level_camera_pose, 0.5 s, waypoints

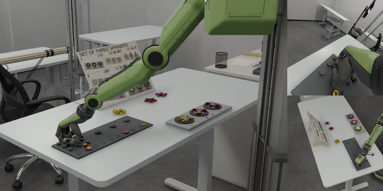R -291 658 1379, -5 99 -12, -91 0 41, 6, tips 18 31 106, 18 61 108, 7 44 69, -10 40 61. Camera 668, 0 32 95, 100 0 0
R427665595495599488409500541006t500500500i500500500m500500500r500500500

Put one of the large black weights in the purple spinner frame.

R431657597495599488411501545000t500505498i501493497m500501499r500501499
